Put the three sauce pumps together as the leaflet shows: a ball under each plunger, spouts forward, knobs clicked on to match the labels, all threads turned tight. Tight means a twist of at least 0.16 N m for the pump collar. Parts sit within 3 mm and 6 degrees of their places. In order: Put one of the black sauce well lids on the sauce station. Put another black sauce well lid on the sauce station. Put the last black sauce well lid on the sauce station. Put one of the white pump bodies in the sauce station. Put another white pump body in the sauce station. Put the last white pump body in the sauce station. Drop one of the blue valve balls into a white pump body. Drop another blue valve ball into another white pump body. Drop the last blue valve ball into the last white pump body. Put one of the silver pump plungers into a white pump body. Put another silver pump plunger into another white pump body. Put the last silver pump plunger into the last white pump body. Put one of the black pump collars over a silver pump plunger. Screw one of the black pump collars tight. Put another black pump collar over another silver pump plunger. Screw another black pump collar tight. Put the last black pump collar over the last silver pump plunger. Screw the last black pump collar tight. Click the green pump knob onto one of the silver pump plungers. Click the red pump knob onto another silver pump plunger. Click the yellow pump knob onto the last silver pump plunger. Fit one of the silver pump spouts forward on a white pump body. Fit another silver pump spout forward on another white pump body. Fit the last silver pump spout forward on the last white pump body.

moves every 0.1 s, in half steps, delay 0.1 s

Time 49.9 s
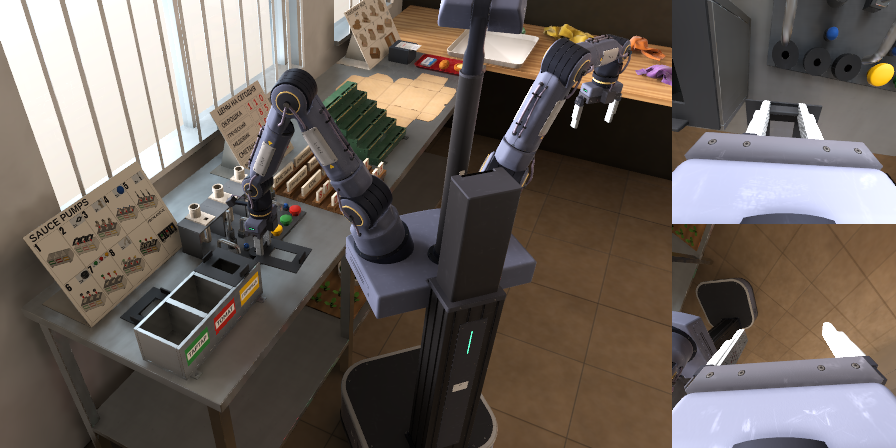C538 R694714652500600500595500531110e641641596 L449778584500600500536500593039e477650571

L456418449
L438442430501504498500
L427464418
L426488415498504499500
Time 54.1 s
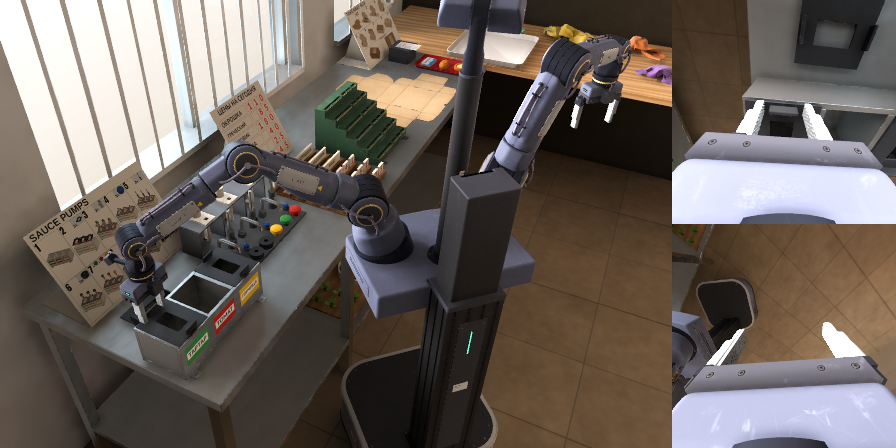C538 R694714652500600500595500531110e641642596 L385774513501600500545500589056e447684551

L500478506500508500500
L499464515500516500500
L497462527500528500500
L496474537500536500500
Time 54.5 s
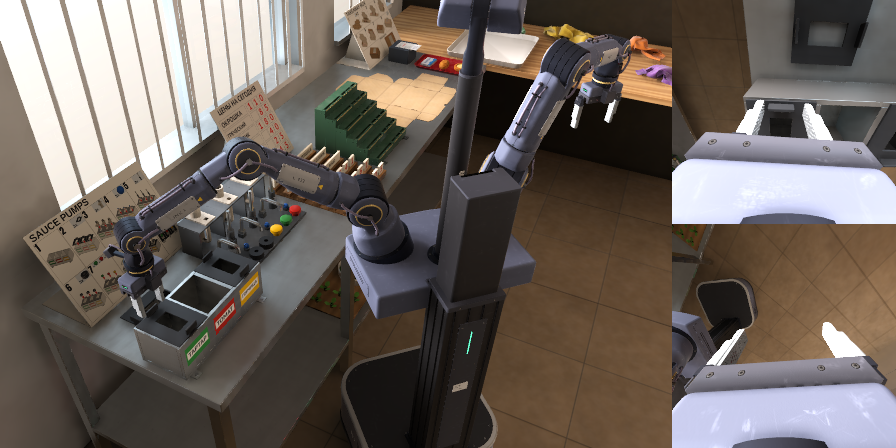C538 R694714652500600500595500531110e641641596 L385769515501600500552500585056e448682551

L495486539500540500500
L498496537500540500500
L498500537500540500500
L495502539500540500504
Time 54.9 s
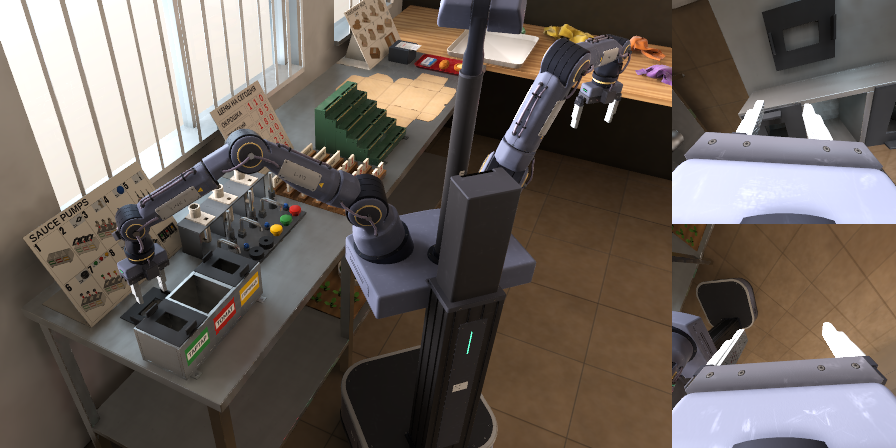C538 R694714652500600500595500531110e641641596 L384767524500600499576500565056e449678554

L494506542500540500500
L494510547502540501500
L494510547500540500500
L496512549500540500500
